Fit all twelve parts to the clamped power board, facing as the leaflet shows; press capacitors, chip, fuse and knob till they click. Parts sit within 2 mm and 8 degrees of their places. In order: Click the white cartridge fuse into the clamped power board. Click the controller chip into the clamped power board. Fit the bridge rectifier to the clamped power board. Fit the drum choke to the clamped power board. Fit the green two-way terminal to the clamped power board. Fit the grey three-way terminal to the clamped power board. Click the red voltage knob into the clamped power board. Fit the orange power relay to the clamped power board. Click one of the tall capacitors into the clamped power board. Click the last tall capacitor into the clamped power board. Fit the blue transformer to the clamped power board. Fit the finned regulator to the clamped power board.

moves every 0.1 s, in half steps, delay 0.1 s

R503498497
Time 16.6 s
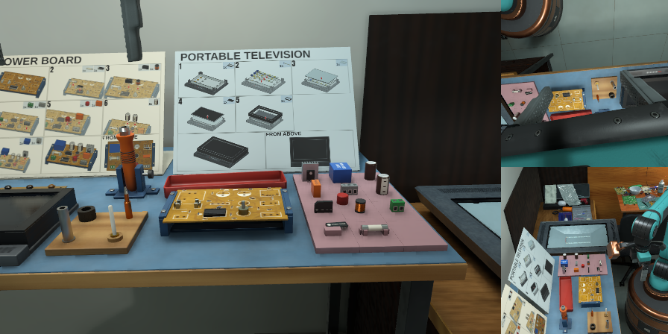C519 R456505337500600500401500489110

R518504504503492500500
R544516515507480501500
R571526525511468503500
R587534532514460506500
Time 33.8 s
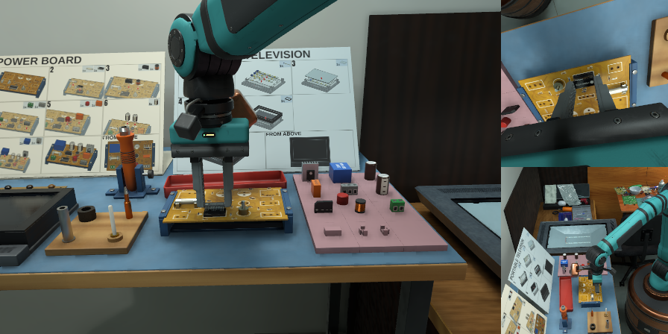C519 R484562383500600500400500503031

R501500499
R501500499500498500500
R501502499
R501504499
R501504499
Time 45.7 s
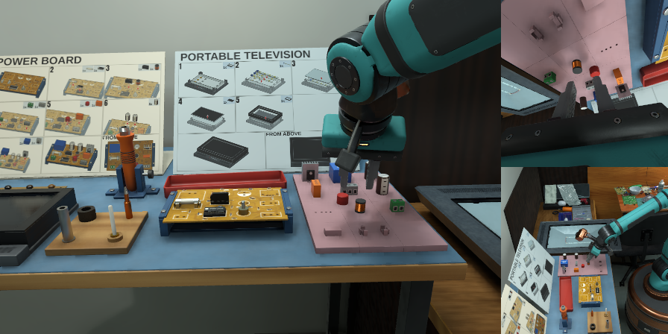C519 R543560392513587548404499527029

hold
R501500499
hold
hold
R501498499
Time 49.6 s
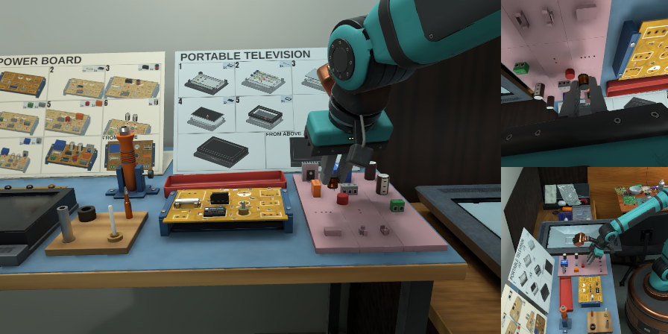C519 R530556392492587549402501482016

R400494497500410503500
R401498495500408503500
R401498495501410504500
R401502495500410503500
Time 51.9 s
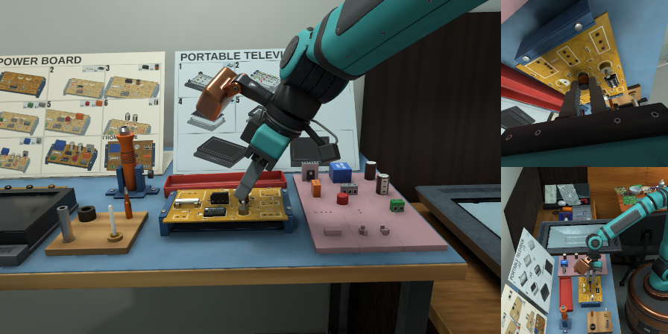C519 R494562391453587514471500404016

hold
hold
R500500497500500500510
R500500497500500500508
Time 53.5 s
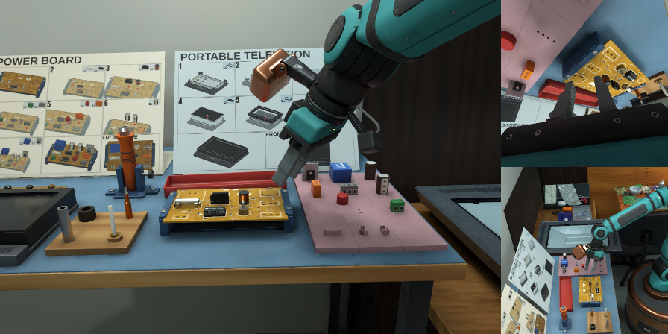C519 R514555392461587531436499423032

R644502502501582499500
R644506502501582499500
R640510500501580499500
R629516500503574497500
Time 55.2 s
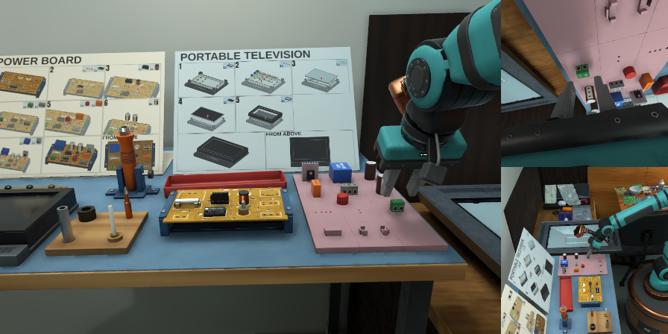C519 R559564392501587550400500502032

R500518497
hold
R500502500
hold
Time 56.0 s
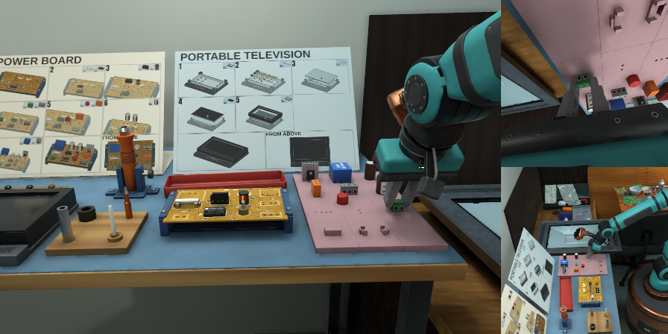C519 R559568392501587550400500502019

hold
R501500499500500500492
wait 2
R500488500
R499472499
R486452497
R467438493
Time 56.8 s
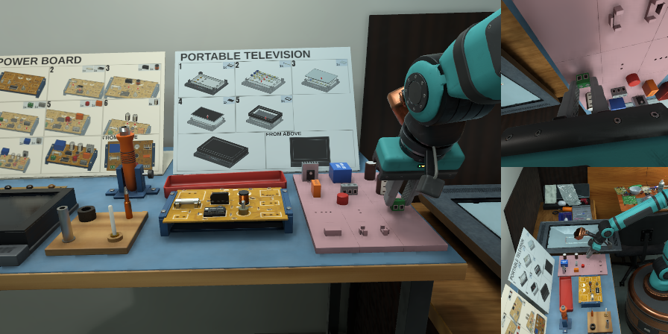C519 R559567392501587550400500502019

R438436489
R409440487
R388450485
R377460483
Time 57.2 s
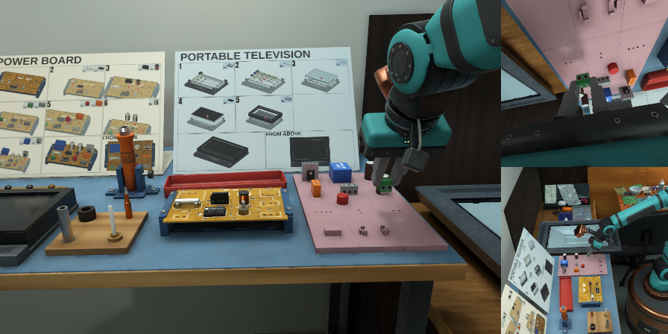C519 R551557391502587550400500502019

R371470483
R367478481
R367484481
R367488481
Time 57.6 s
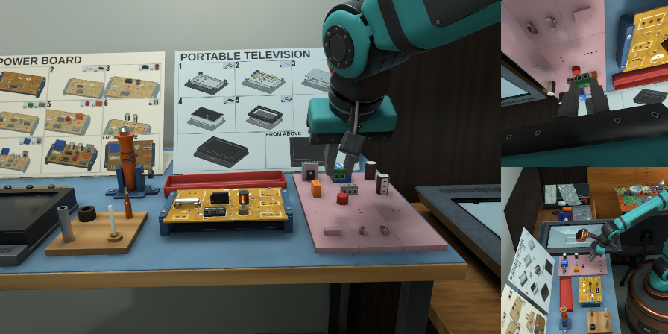C519 R530551389502587550400501502019

R367492481
R367496481
R367502481
R367506481
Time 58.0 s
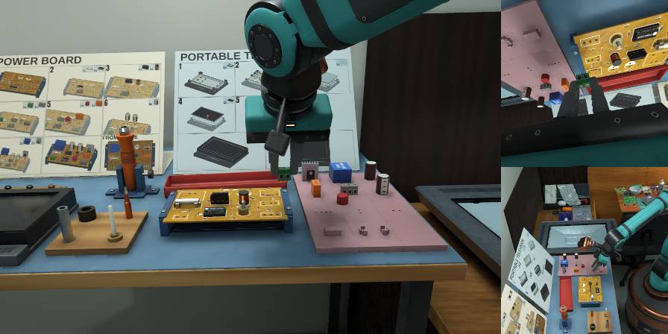C519 R508550386502587550400501502019

R370512481
R374516483
R385524483
R402526485
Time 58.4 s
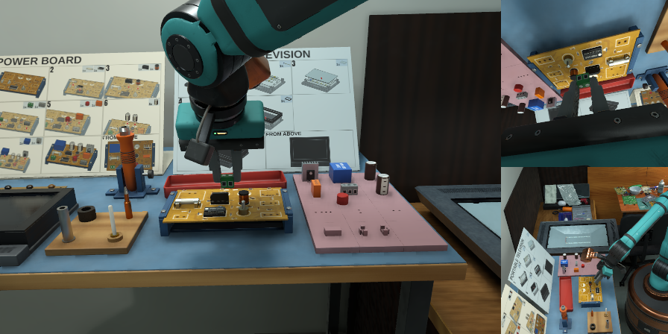C519 R487552384502587550400501502019

R425532488
R449534492
R472530495
R489522497
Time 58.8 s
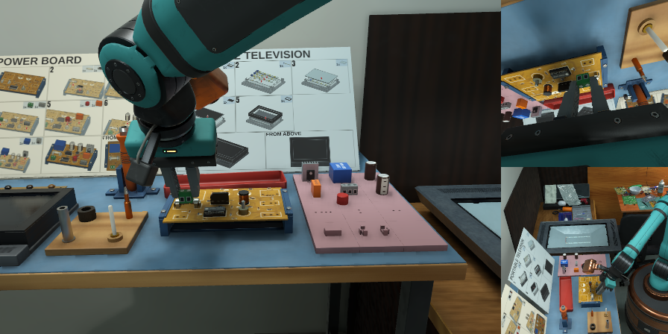C519 R472557382502587550400501502019

R497512497
hold
hold
hold
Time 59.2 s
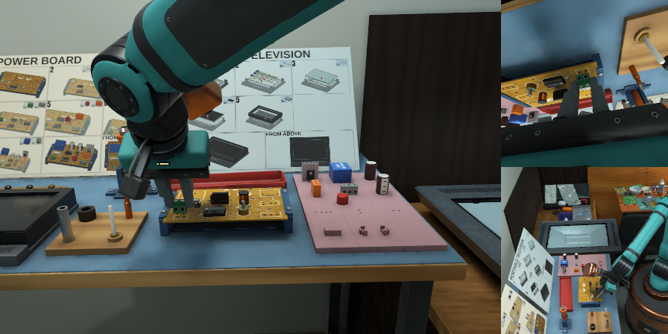C519 R470560382501587550400500502019

R503498500501500501500
R503500500
R503502500
R501504499
R501506499
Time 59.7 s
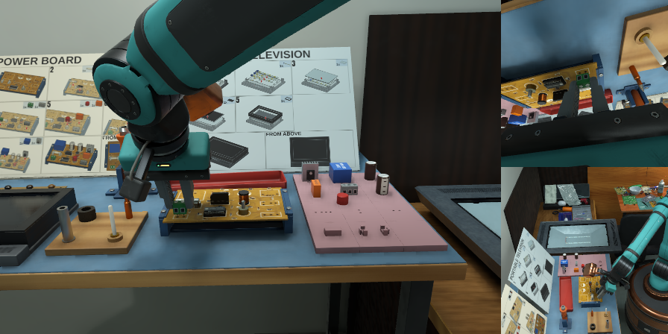C519 R470561382501587550400500502019

R501506499
R503506500
R503504500
hold
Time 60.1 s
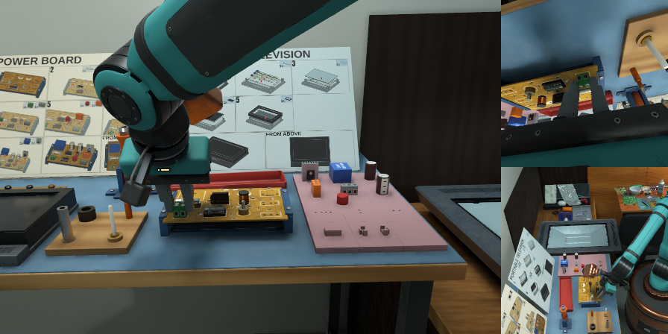C519 R470562382501587550400500502019

R501500499
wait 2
R501500499500500500510
R501500499500500500508
hold
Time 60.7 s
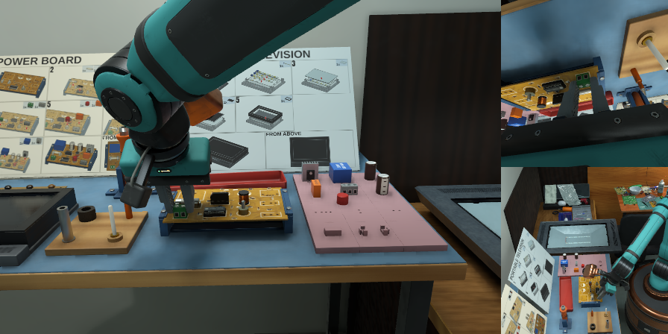C519 R471563382501587550400500502029

hold
R503488497
R501476499
R516464504
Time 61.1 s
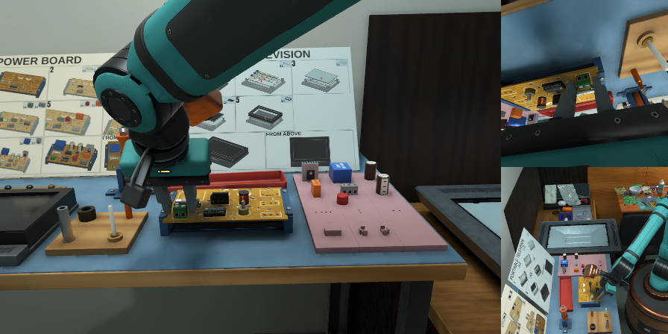C519 R470562382501587550400500502027

R540458514
R574460528
R602466539
R622476547500502500515
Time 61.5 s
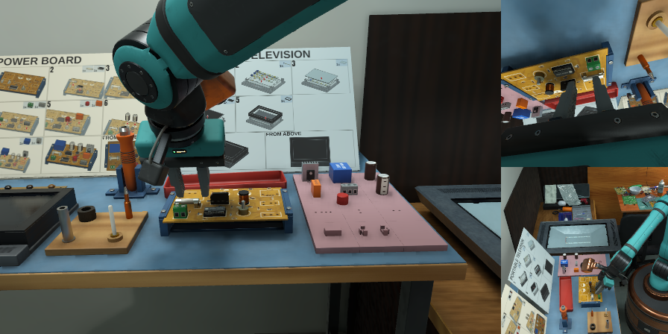C519 R478556385501587550400500502027

R632484551
R636492553
R638494554
R638498554
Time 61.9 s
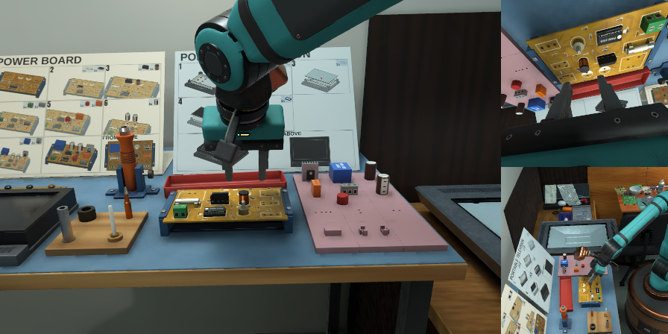C519 R499554393501587550400499502042

R638502554501500499500
R638508554
R636510553
R628516550
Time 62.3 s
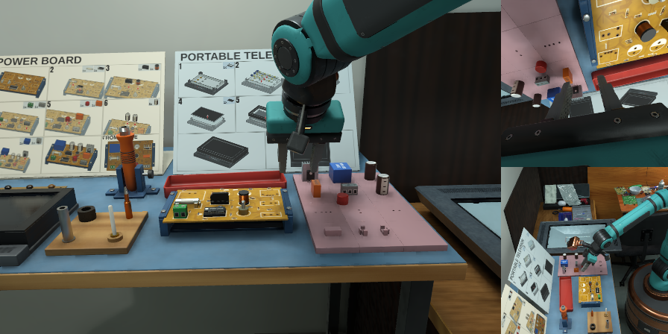C519 R521555402501587550400499502042

R616520544
R596528536
R574534528
R547532518
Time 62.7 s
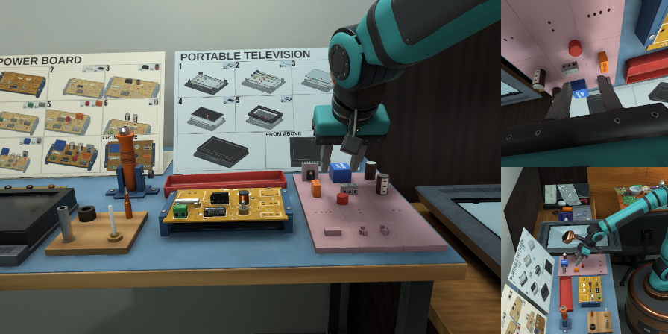C519 R540559409501587550400499502042

R524520510
hold
hold
R500498497
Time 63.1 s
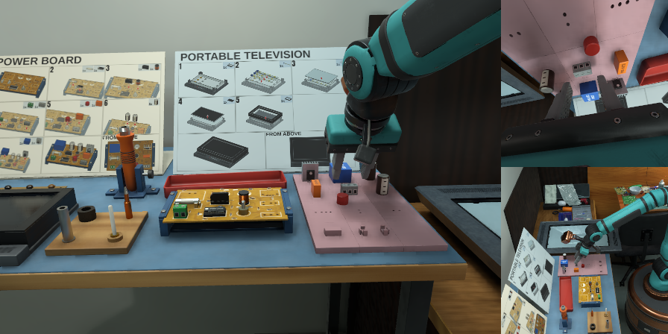C519 R545562411501587550400500502042

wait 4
R499498499
hold
hold
hold
R501510499
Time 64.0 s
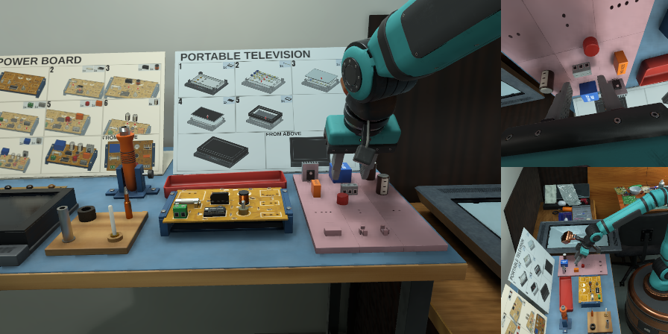C519 R544562411501587550400500503042

R501522499500498500500
R501528499
R501524499
R501516499
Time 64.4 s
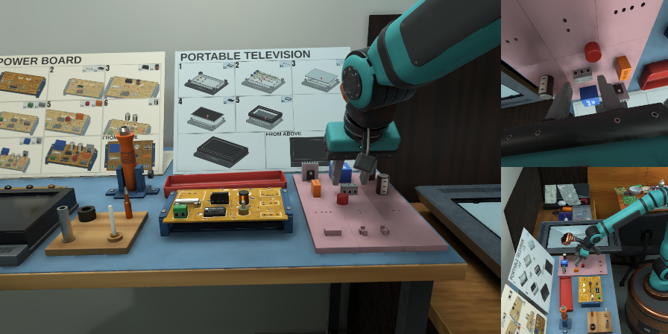C519 R544566411501587550400500502042

R500510497
hold
hold
R500498500
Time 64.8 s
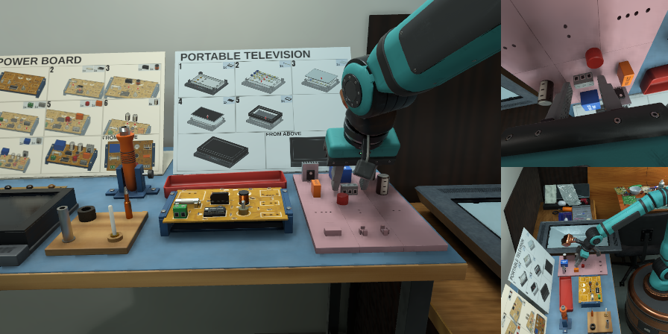C519 R544568411501587550400500502042

R500498500500500500480
hold
R501500499
hold
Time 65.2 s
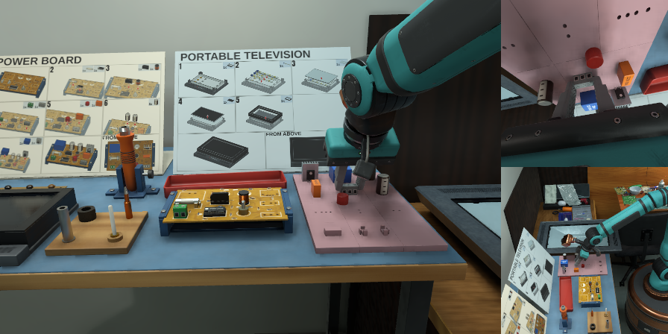C519 R544568411501587550400500502029

R501500499500500500492
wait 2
R500486497
R499472496
R487452487
R471440475
R446438455
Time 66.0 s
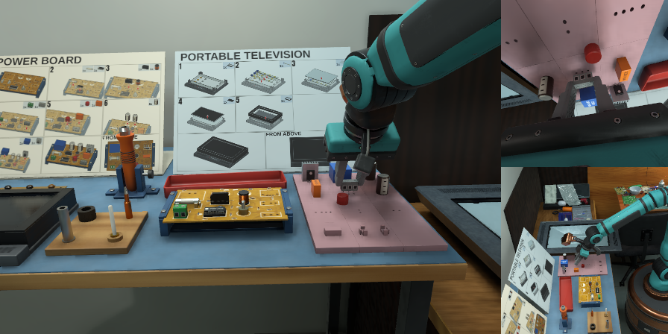C519 R544565411501587550400500502029

R422444437
R405458423
R396472415
R395484413
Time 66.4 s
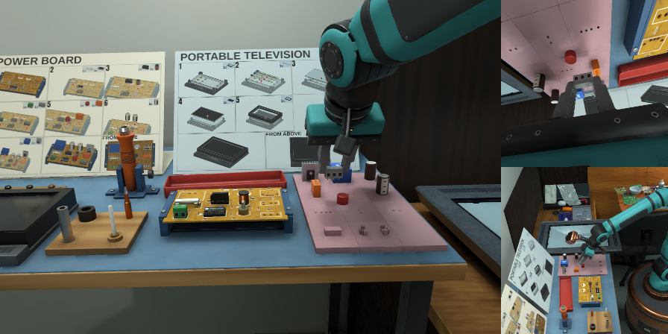C519 R533556402501587550400501502029

R396494415
R403506422
R415514430
R433522445
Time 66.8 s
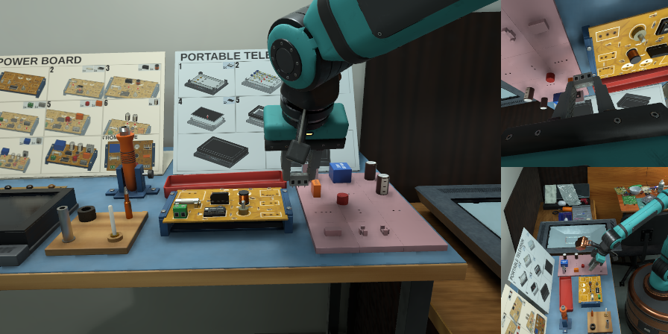C519 R515554389502586550400501502029

R453528459
R473528476
R487522487
hold
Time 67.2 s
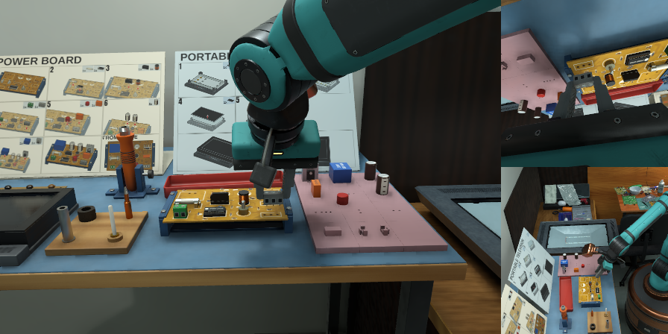C519 R506558381501587550400500502029

hold
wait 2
R501500499
R501502499501502501500
R501504499
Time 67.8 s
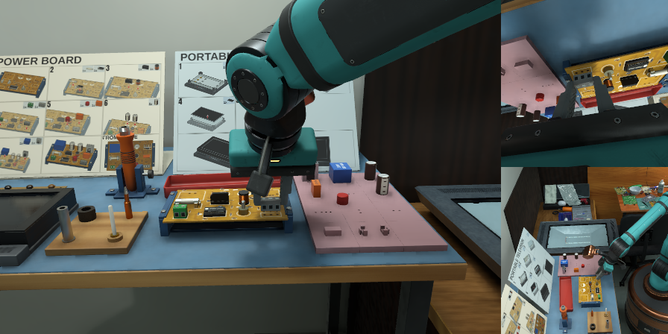C519 R505560381501587550400500502029

R501504499
R501506499
R501506499
R501506499
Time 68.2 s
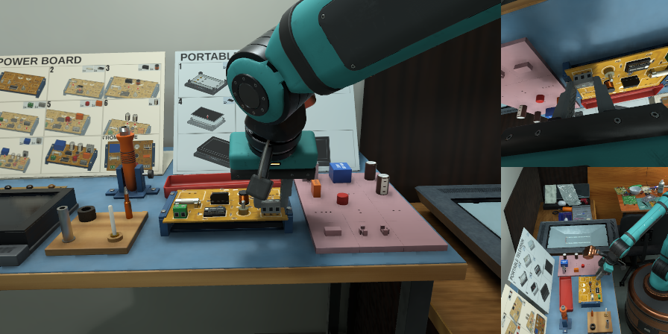C519 R505561381501586550400500503029

R501506499
hold
hold
hold
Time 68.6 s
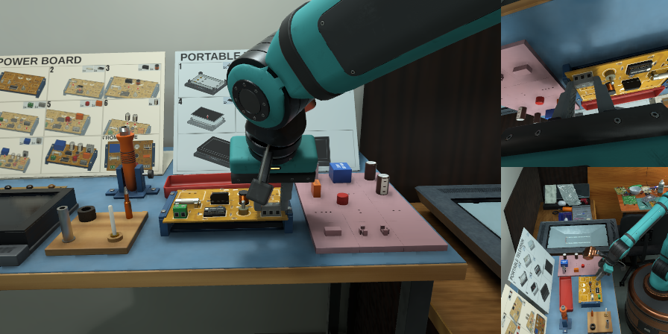C519 R505562381501586550400500503029

R501500499500500500510
R501500499500500500508
hold
hold
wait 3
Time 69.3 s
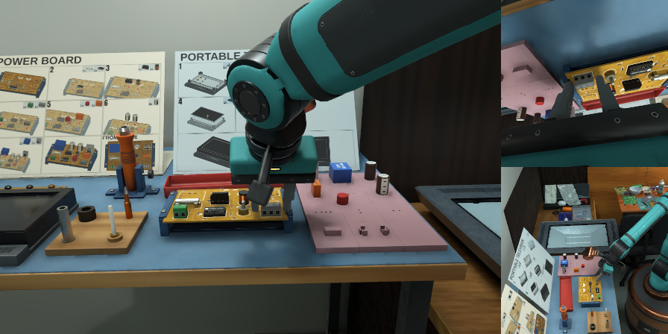C519 R505563381501586550400500503037

hold
R500490497
R500476497
R511462506500496500500
R531454517500492500500
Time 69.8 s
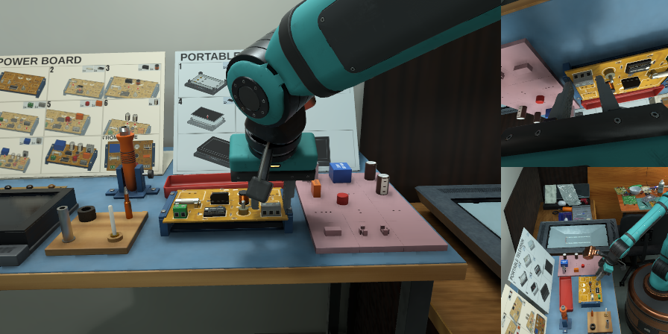C519 R505561381501586550400500502037

R558458535500486500495
R584468552500482500500
R602482564500478500500
R612496568500476500500
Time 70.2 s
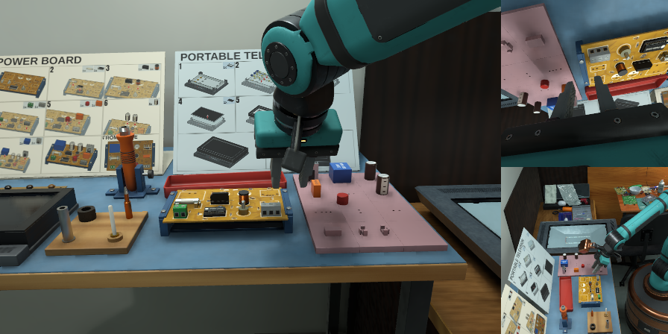C519 R515555387497587550400500494032

R609510566501476499500
R599522559501478499500
R580532547501482499500
R557540533501488499500
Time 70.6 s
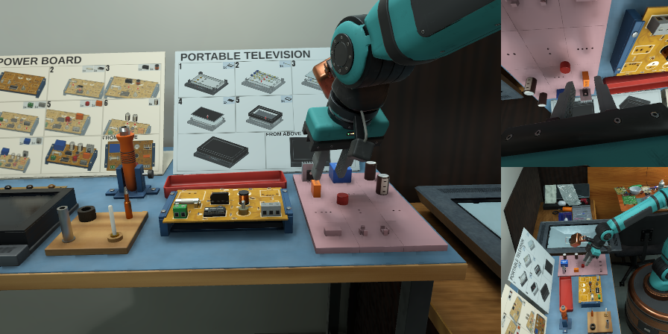C519 R532557398490587548402500480032

R534538520
hold
hold
R501500499500500500500
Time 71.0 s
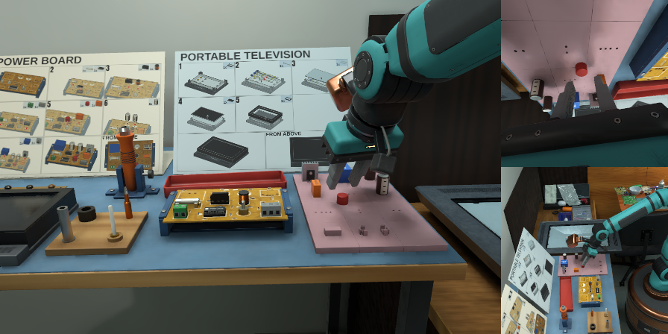C519 R538563401488587548403500477032

hold
hold
R501510499
R501524499
R501530499500498500500
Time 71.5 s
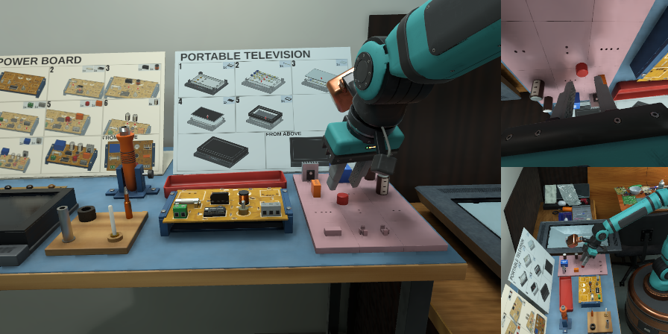C519 R538563401488587548403500477032

R500526500
R501518499
hold
R501504499
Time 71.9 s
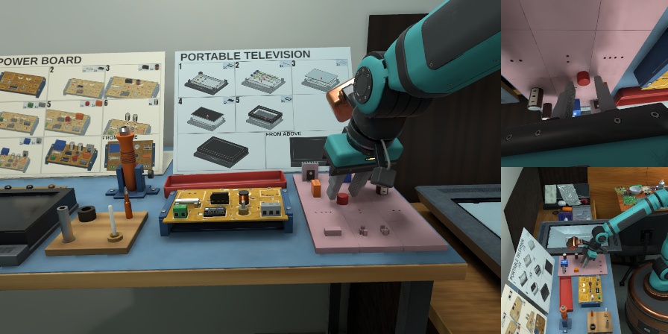C519 R538568401488587548403500476032

hold
R499500499500500500477
hold
hold
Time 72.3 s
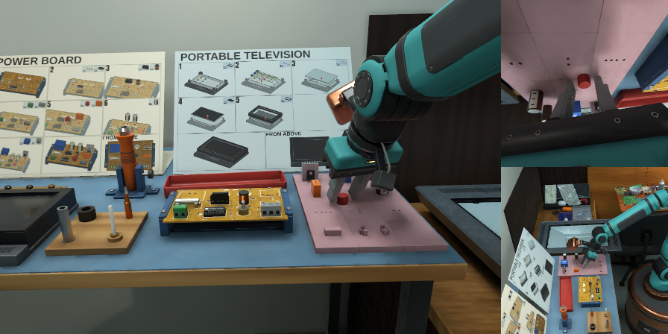C519 R539569401488587548403500476029

hold
R501498499
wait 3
R501486499
R497472497
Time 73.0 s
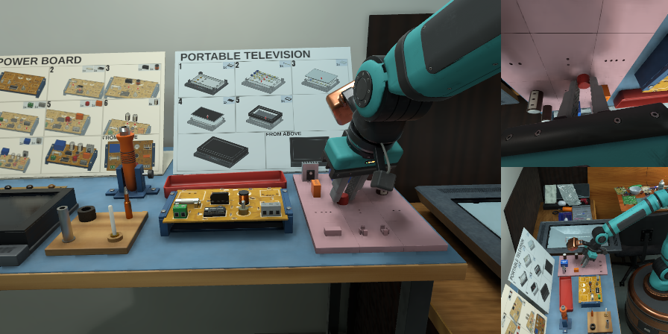C519 R538569401488587548403500476019

R487450493
R472438486
R442434474
R416438463
